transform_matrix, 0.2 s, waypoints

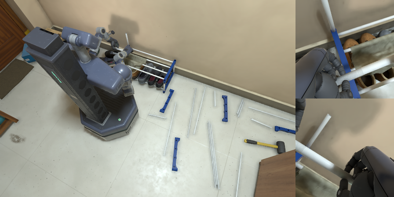R 542 69 335, 43 2 -90, 90 5 43, 2, tips 18 34 106, 19 57 107, 6 44 66, -9 40 59, -21 41 53. L 524 204 335, -39 -44 -81, -90 -4 44, 3, tips 18 -34 107, 18 -59 107, 6 -45 63, -10 -43 55, -22 -42 51. Base. Camera -406 -697 1586, 40 26 -88, 46 -89 -5
right matrix: -0.060 0.901 0.430 0.542 0.998 0.055 0.024 0.069 -0.002 0.430 -0.903 0.335; gripper: 0.002; thumb: 0.018 0.034 0.106; index: 0.019 0.057 0.107; middle: 0.006 0.044 0.066; ring: -0.009 0.040 0.059; little: -0.021 0.041 0.053
left matrix: 0.223 -0.895 -0.385 0.524 -0.899 -0.036 -0.437 0.204 0.377 0.444 -0.813 0.335; gripper: 0.003; thumb: 0.018 -0.034 0.107; index: 0.018 -0.059 0.107; middle: 0.006 -0.045 0.063; ring: -0.010 -0.043 0.055; little: -0.022 -0.042 0.051
base: 0.000 0.000 0.000

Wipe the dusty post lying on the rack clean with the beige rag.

right matrix: -0.060 0.901 0.430 0.542 0.998 0.054 0.024 0.069 -0.002 0.430 -0.903 0.335; gripper: 0.000; thumb: 0.020 0.052 0.095; index: 0.023 0.038 0.095; middle: 0.006 0.044 0.063; ring: -0.010 0.041 0.057; little: -0.022 0.041 0.051
left matrix: 0.223 -0.895 -0.386 0.523 -0.899 -0.036 -0.437 0.204 0.377 0.444 -0.813 0.335; gripper: 0.007; thumb: 0.019 -0.031 0.107; index: 0.018 -0.062 0.107; ring: -0.011 -0.044 0.055
